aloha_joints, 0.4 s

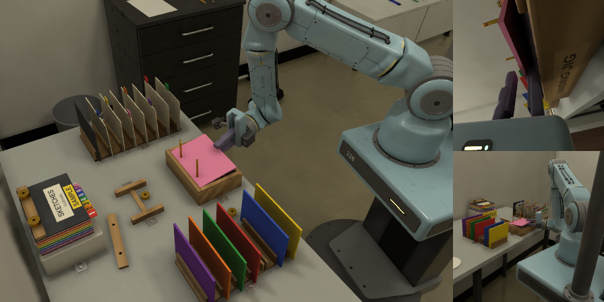R joints 36 64 -10 124 76 115 50, 500 -182 823, 89 43 -13, -13 -3 -99, 16. Torso joints 518. Base. Camera 806 508 1507, -32 -67 -67, -92 39 5
[0.630, 1.125, -0.170, 2.161, 1.322, 2.001, 0.875, 0.23, 0.518, 0.000, 0.000, 0.000]

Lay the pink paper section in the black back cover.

[0.644, 1.126, -0.167, 2.171, 1.307, 2.004, 0.860, 0.26, 0.518, 0.000, 0.000, 0.000]
